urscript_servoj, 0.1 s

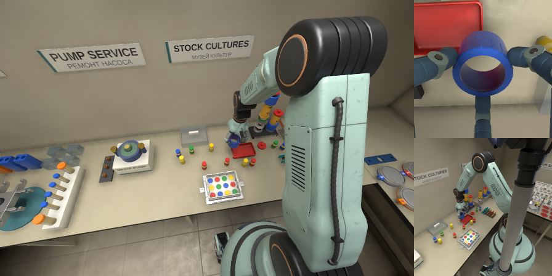R joints 1 32 109 1 33 -60, 468 -7 132, 1 1 -100, 53 85 1, 55, tips 0 -36 146, 31 17 146, -30 17 146. Torso joints 307. Base. Head -9 54. Camera 42 199 770, 58 -9 -81, -15 -99 0
servoj([0.0185, 0.5555, 1.9047, 0.0139, 0.5768, -1.0438])
rq_move(157)
set_thumb([0.000, -0.036, 0.146])
set_index([0.031, 0.017, 0.146])
set_middle([-0.030, 0.017, 0.146])
set_torso([0.307])
set_base([0.000, 0.000, 0.0000])
set_head([-0.1500, 0.9501])

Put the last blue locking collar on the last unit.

servoj([0.1027, 0.4809, 1.9014, 0.0213, 0.6604, -1.2702])
rq_move(183)
set_thumb([0.000, -0.028, 0.145])
set_index([0.021, 0.012, 0.144])
set_middle([-0.021, 0.012, 0.143])
